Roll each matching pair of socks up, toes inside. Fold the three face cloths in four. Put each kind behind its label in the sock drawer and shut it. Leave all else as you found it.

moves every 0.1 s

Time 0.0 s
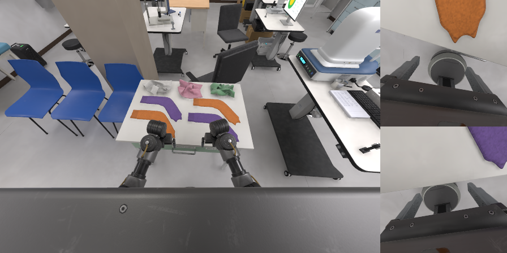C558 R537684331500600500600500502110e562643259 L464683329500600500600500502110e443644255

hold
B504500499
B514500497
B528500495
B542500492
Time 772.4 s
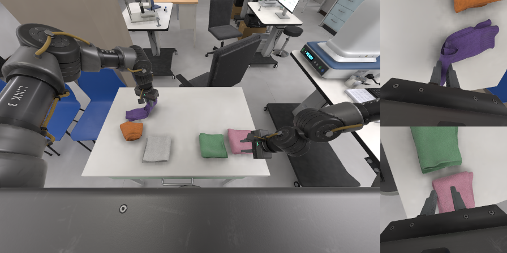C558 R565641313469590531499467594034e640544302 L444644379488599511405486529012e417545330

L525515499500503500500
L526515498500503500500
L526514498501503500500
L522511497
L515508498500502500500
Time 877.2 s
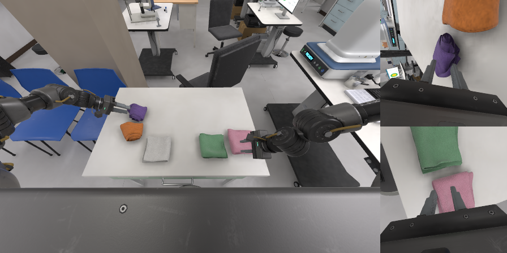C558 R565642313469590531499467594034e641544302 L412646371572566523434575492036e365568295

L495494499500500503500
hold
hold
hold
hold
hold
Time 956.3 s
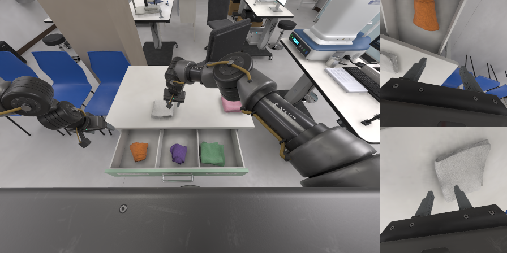C558 R475648382479595523402479500049e532560327 L400632327494595532402500481080e354544279

R492510507
R497504503
hold
hold
hold
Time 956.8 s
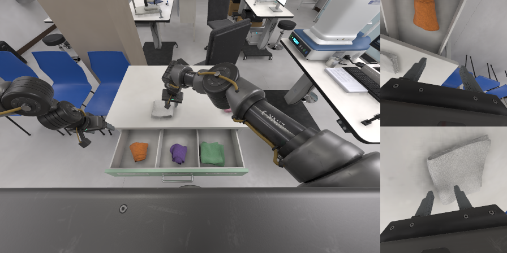C558 R473651384479595524402478500049e527563324 L400631328494595532402500481080e353544279

R499505499
R500509499
R500512498
R500511499501500500500
R500508499
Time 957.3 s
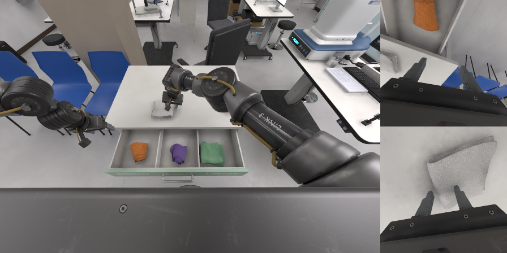C558 R472655384479595524402478500049e526566323 L400632327494595532402500481080e353544279

hold
hold
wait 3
R500501500
R500503500
R500505499
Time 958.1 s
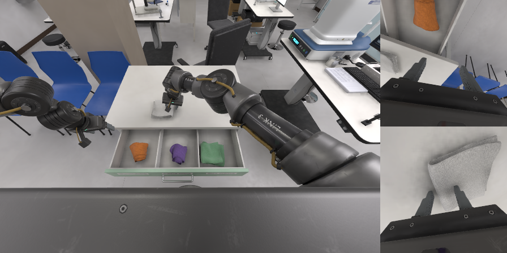C558 R472656384479595525402478500049e526567323 L400632328494595532402500481080e353544279

R500505500
R500505500
R500500500
hold
hold
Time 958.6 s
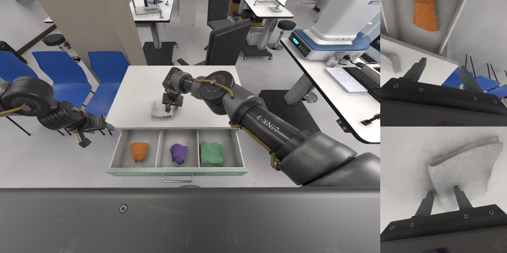C558 R472656384479595525402478500049e525568323 L400632328494595532402500481080e354544279

hold
hold
hold
hold
R500501500
R500501500500500500494
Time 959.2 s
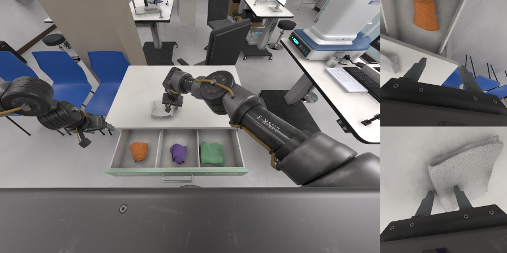C558 R472657384478595525402478500049e525568323 L400632328494595532402500481080e353544279

R499501500500500501500
R497501500499500503488
R497501500499500505500
R497501500500500505494
R497501500500500505500
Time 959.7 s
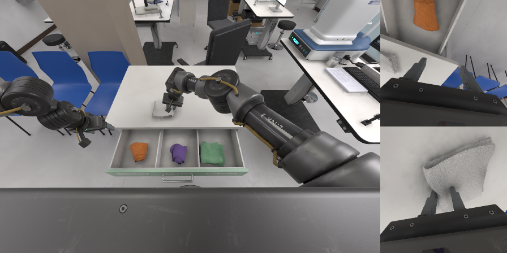C558 R471657384473593524404472500031e529568324 L400631328494595532402500481080e353544279

R496501500500500504494
R495501500
R496501500500500501494
R496500500
R496500500500500500490
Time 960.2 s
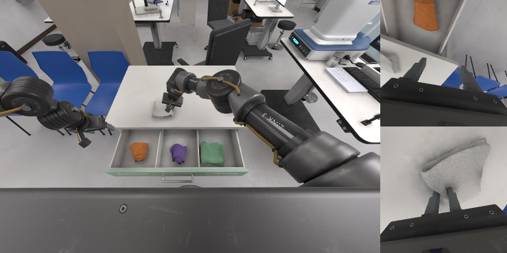C558 R469656384470592524405469500016e530569325 L400632328494595532402500481080e353544279

R495500500500500500490
R495501500500500500493
R496501500500500500493
R498502500500500500495
R499502500500500500495
R499503500500500500495
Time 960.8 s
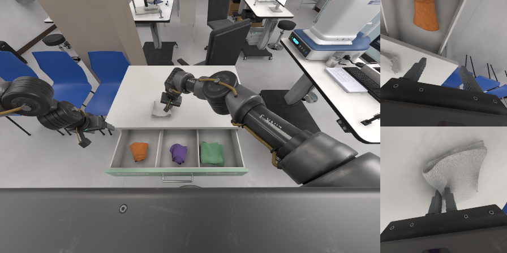C558 R468656384470592524405469500010e527569324 L400631328494595532402500481080e353544279

hold
R500502500
hold
hold
R499494500
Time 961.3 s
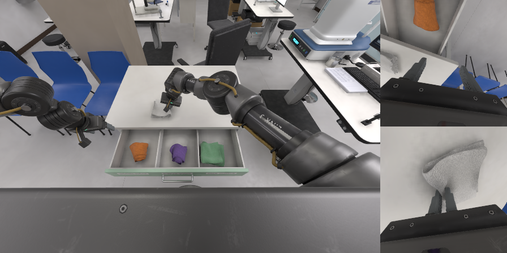C558 R468656384470592525405469500010e528569324 L400631328494595532402500481080e353544279

R498486499
R497476499
R497468498499499500500
R498461497
R499459495
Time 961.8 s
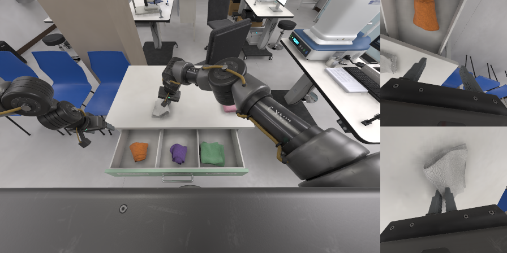C558 R467644383470592524405469500010e531559326 L400632327494595532402501481080e354544279

R501461493
R501465490
R505471486
R510478482
R519483476
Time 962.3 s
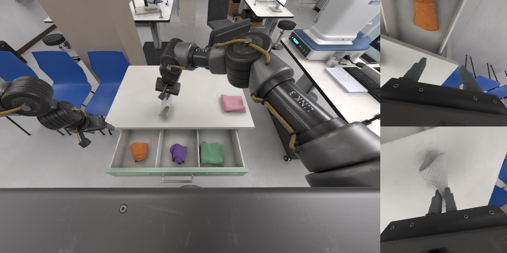C558 R469628378470592524405469500010e541547330 L400632328494595532402501481080e354544279

R525486472
R528490471
R528495472
R527499473e535492503
R527501474
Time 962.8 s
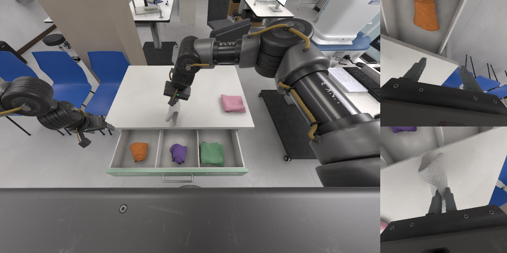C558 R481623364470592524405469500010e559542334 L400631327494595532402501481080e353544279

R528501475500499501500
R529501475
R530502475
R529502475499500501500
R528502475
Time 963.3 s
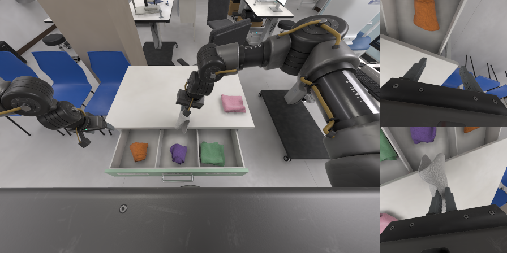C558 R496624352468592524405468499010e576541334 L400631328494595532402501481080e353544279

R529502475500499501500
R529503476
R529504476
R527504475499499501500
R526504475
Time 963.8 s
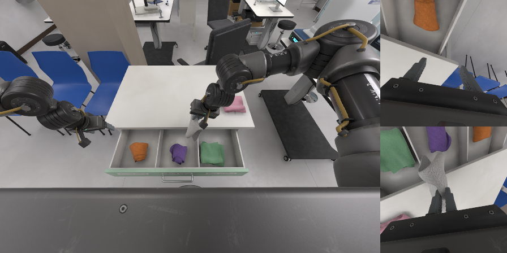C558 R509625341467591524406467499010e590542332 L400631328494595532402501481080e353544279

R526506473e523503494
R526510472e521505494
R525514471e519508494
R524518473e518515495
R519520479
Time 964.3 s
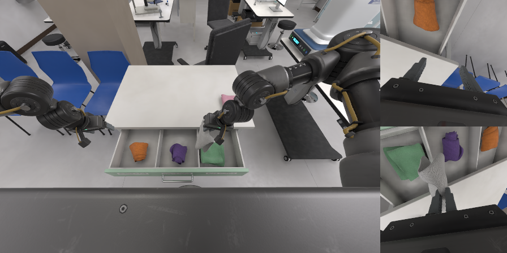C558 R523630327466591523406466498010e601546330 L400631327494595532402501481080e353544279

R515523485
R510529489
R506532492
R503530495
R502524498
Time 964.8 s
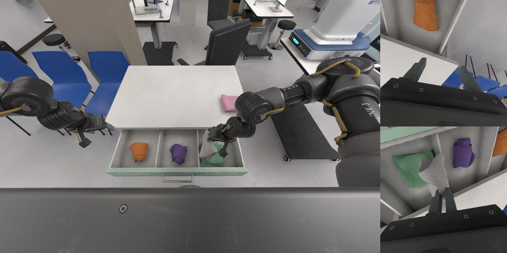C558 R527643321467592523406466498010e606561327 L400632327494595532402500481080e353544279

R501514500
hold
hold
hold
hold
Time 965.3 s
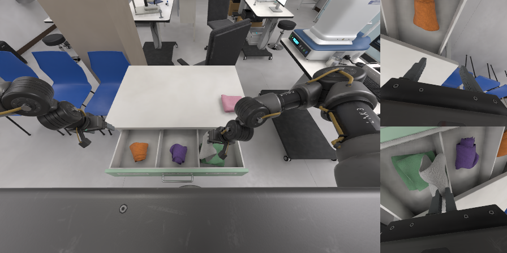C558 R528649321467591523406466498010e607565326 L400632328494595532402500481080e353544279

hold
hold
hold
hold
R498504499501500501500
R497508498
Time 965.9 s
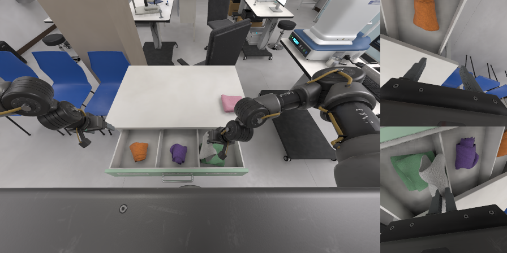C558 R527649321466591523406466498010e607565326 L400632328494595532402500481080e353544279

R498512498
R500512498
R507511499
R514509499
R518508499
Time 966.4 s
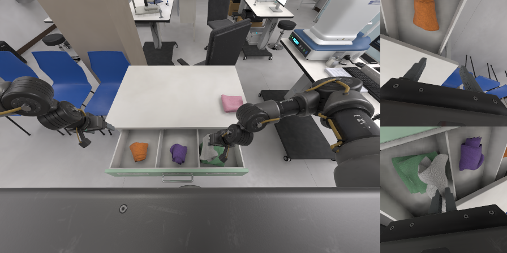C558 R531655321466591524406466498010e610571323 L400632327494595532402501481080e354544279

R518508499e521504487
R514507499
R510506499
hold
hold
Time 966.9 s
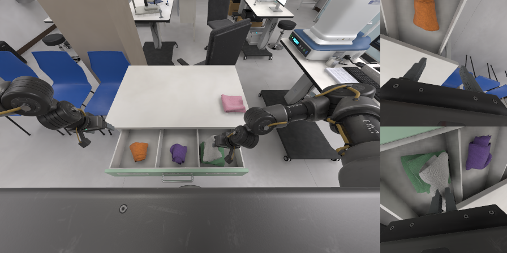C558 R536657320466591524406466498010e618573319 L400631327494595532402501481080e353544279

hold
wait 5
R504500499
R509500498500501500500
R514501498
R516503498
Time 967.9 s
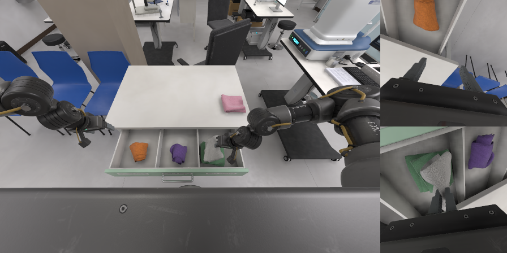C558 R539658320467591524406466499010e621573317 L400631328494595532402501481080e354544279

R515508498
R513513499
R512516500
R512516500
R512515499
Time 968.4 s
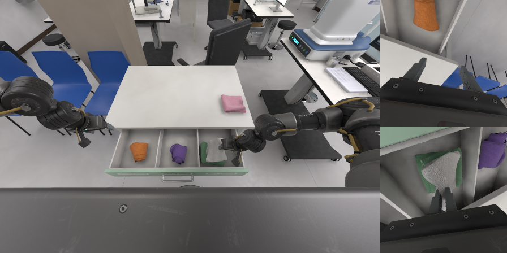C558 R546664320467591524406466499010e628577309 L400631327494595532402501481080e353544279

R512515499
R512515499500500499500
R512516500501500497500
R512517500500500495500
R511516501500500494500
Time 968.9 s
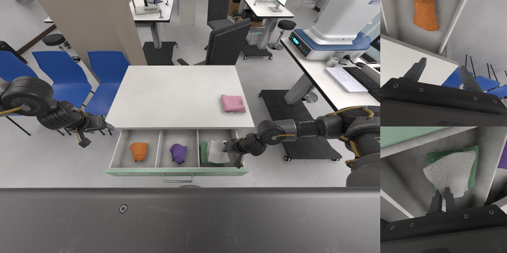C558 R551672319470592524405469499010e631581305 L400631328494595532402500481080e353544279

R509513500500500494500
R507510500500500495500
R504506500
R501502500
Re497498503
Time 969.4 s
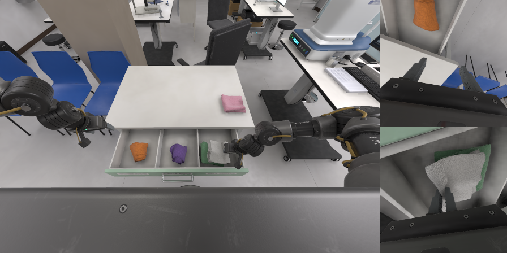C558 R554676320476594524403475499010e629583306 L400631328494595532402500481080e353544279

hold
hold
hold
R501504500500499496500
R502508500500499493500
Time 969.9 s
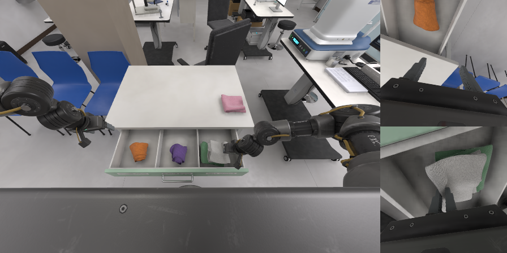C558 R554677320478595524402478498010e628582307 L400631328494595532402500481080e353544279

R502509500500499491500
R502507500500500492510
R501504500500500495506
hold
hold
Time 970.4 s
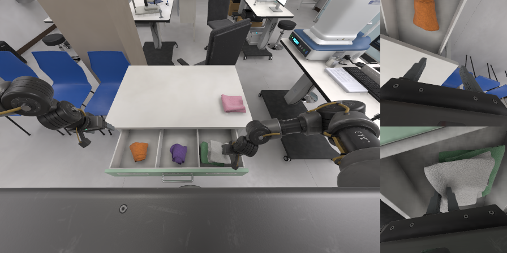C558 R555679320486596524401486498016e621583312 L400631328494595532402500481080e353544279

R501500500500500500508
hold
hold
hold
R500500500500500500508
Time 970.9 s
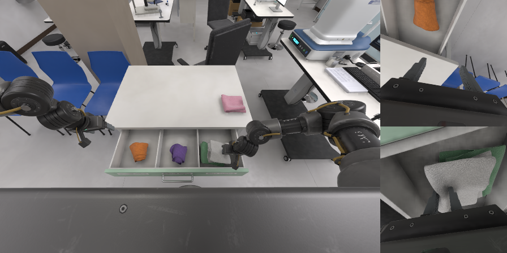C558 R555679320486596524401486498030e622583312 L400631328494595532402500481080e353544279

hold
R500500500500500500506
hold
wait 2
R500493500
R501485500
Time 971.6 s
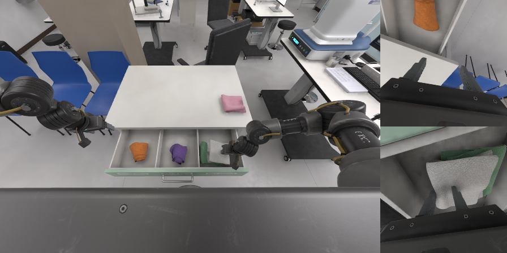C558 R555679320486596524401486498038e621583312 L400631327494595532402500481080e353544279

R501476501500500499500
R500470501500501498503
R497466502500500496500
R496466502500500495504e476469526
R496473503500500495500e475473523
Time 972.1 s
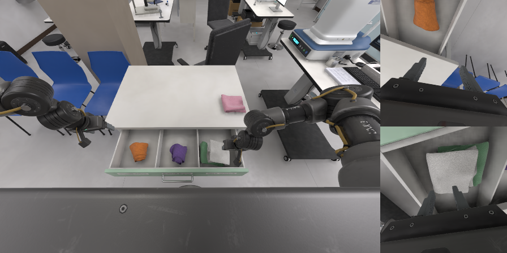C558 R554666320489596524401489498042e616572319 L400631328494595532402500481080e353544279

R496480503e478478516
R498489501500500498500e488487510
Re494495504
hold
R500500500
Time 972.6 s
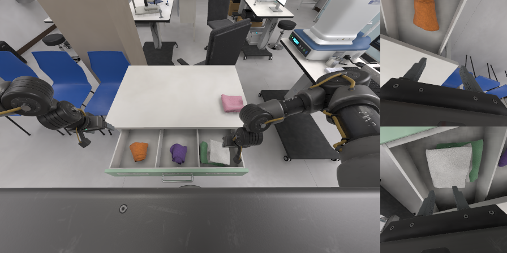C558 R554659321493597525400493498042e611566324 L400631328494595532402500481080e353544279

hold
hold
R500491504500500499500
R500482510499500497504
R499472518499500496500
R499470524499500495500
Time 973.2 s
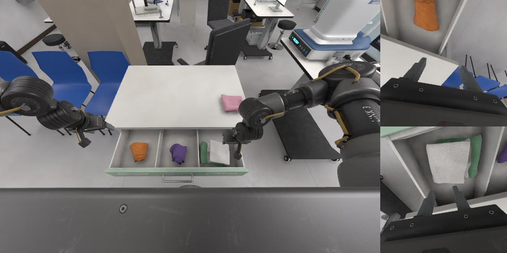C558 R553653324496597524400496498046e608560326 L400631328494595532402500481080e353544279

R499474531500500495500
R500483535500500495500
R501490539500500495500
R502492543500500495500
R503493546500500496500e490489505
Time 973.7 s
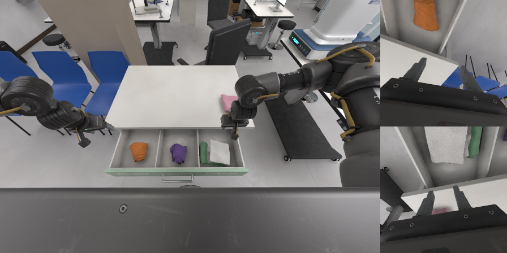C558 R553644342504597524400505498046e604550328 L400631327494595532402500481080e353544279

R503494548500500496500
R503495549501500496500
R504497548501500495503
R505498547501500495500
R506500547501500495500
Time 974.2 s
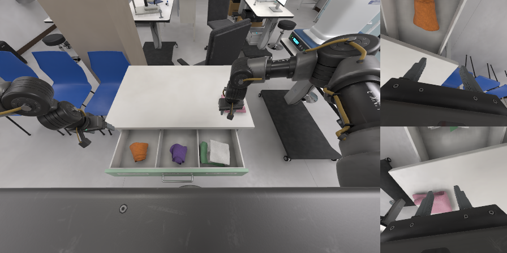C558 R554643364511597524401512498049e597548331 L400632327494595532402500481080e353544279

R507503548501500495500
R508506547500500495500
R507508544500500494500
R504510538501500495500
R501515528
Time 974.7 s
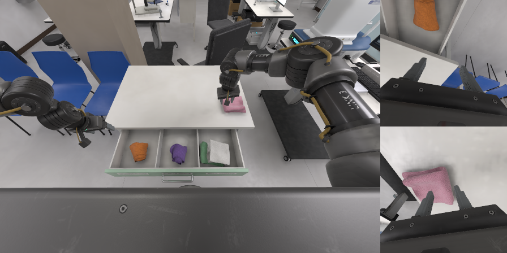C558 R558645388520595523402521498049e582552334 L400632327494595532402500481080e353544279

R500517518501500498500
R501512508
R500505503
hold
hold
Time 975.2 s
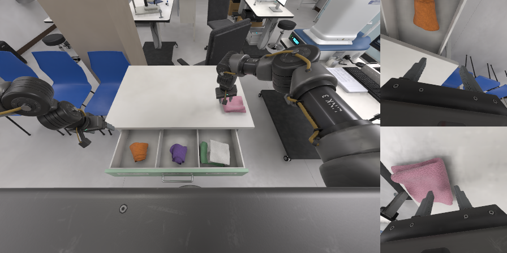C558 R558650393522595524403523498049e576556335 L400632328494595532402500481080e353544279

hold
R500505499500499501500
R500511499501498501500
R500514498501497501500
R500513499500497501500
